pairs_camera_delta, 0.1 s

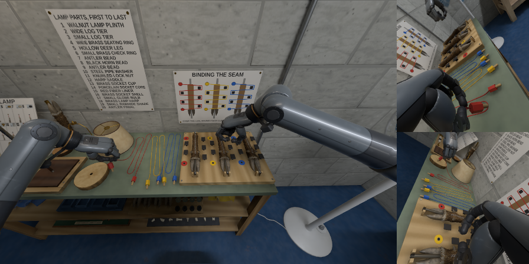R 121 36 524, 0 77 64, -89 -28 35, 4, tips 18 32 107, 25 61 109, 6 44 75, -13 40 67. L -357 113 543, -3 65 76, -95 22 -23, 0, tips 17 -38 108, 24 -51 109, 6 -44 69, -13 -41 62. Base. Head 0 40. Camera 1286, 0 -77 -64

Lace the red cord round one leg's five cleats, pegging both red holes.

R: position x=+0 y=+0 z=+0 grip=+1 thumb thumb_x=+0 thumb_y=+0 thumb_z=+0 index index_x=+0 index_y=+0 index_z=+0 middle middle_x=+0 middle_y=+1 middle_z=+0 ring ring_x=+0 ring_y=+0 ring_z=+1 | L: position x=-6 y=-42 z=-25 rotation rx=+4.5 ry=-3.0 rz=-1.9 thumb thumb_x=+1 thumb_y=-2 thumb_z=-1 index index_x=+0 index_y=+3 index_z=-2 middle middle_x=+0 middle_y=+0 middle_z=+0 ring ring_x=+0 ring_y=+0 ring_z=+0 | base forward=+0 left=+0 turn_left=+0.0
